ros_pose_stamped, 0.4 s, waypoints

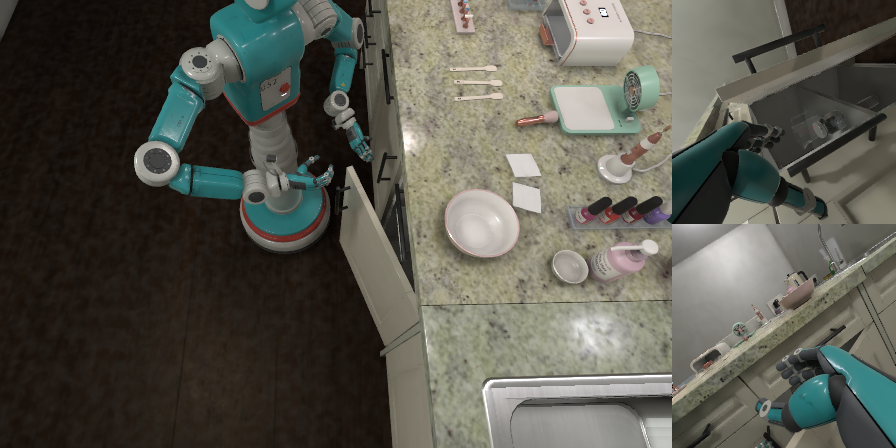R 328 -40 888, -20 98 1, 98 20 -1, 30, tips 10 11 82, 14 51 82, 3 51 83, -8 51 80, -19 52 72. L 268 180 679, 57 58 -59, -71 71 1, 63, tips 10 8 81, 14 -69 82, 3 -70 83, -8 -70 80, -19 -69 68. Camera 709 -335 1647, -30 27 -92, 63 78 3
right_pose: {position: {x: 0.3281, y: -0.0397, z: 0.8879}, orientation: {x: -0.448, y: -0.544, z: -0.448, w: 0.550}}
right_gripper: {position: 0.0300}
right_thumb: {thumb_x: 0.0100, thumb_y: 0.0109, thumb_z: 0.0819}
right_index: {index_x: 0.0138, index_y: 0.0512, index_z: 0.0824}
right_middle: {middle_x: 0.0027, middle_y: 0.0505, middle_z: 0.0826}
right_ring: {ring_x: -0.0082, ring_y: 0.0512, ring_z: 0.0804}
right_little: {little_x: -0.0186, little_y: 0.0523, little_z: 0.0722}
left_pose: {position: {x: 0.2684, y: 0.1798, z: 0.6792}, orientation: {x: -0.341, y: 0.824, z: 0.176, w: 0.418}}
left_gripper: {position: 0.0634}
left_thumb: {thumb_x: 0.0099, thumb_y: 0.0076, thumb_z: 0.0813}
left_index: {index_x: 0.0139, index_y: -0.0694, index_z: 0.0821}
left_middle: {middle_x: 0.0026, middle_y: -0.0698, middle_z: 0.0827}
left_ring: {ring_x: -0.0083, ring_y: -0.0702, ring_z: 0.0802}
left_little: {little_x: -0.0186, little_y: -0.0687, little_z: 0.0676}

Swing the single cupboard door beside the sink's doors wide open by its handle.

right_pose: {position: {x: 0.3278, y: -0.0399, z: 0.7926}, orientation: {x: -0.448, y: -0.544, z: -0.448, w: 0.550}}
right_gripper: {position: 0.0302}
right_thumb: {thumb_x: 0.0101, thumb_y: 0.0106, thumb_z: 0.0820}
right_index: {index_x: 0.0138, index_y: 0.0507, index_z: 0.0819}
right_middle: {middle_x: 0.0027, middle_y: 0.0501, middle_z: 0.0818}
right_ring: {ring_x: -0.0082, ring_y: 0.0508, ring_z: 0.0804}
right_little: {little_x: -0.0186, little_y: 0.0521, little_z: 0.0722}
left_pose: {position: {x: 0.2677, y: 0.1797, z: 0.5836}, orientation: {x: -0.341, y: 0.824, z: 0.176, w: 0.418}}
